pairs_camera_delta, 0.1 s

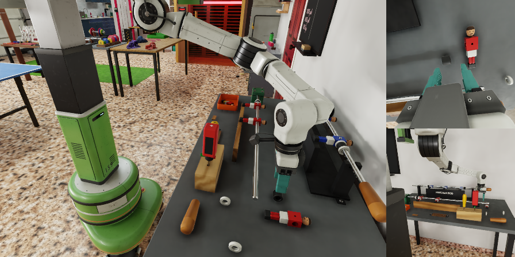R 264 161 641, 5 87 49, -26 49 -83, 50. Base. Camera 1366, 0 -86 -50

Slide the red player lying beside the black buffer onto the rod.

position x=-4 y=+31 z=-36 rotation rx=-0.5 ry=+0.4 rz=-0.7 | base forward=+0 left=+0 turn_left=+0.0
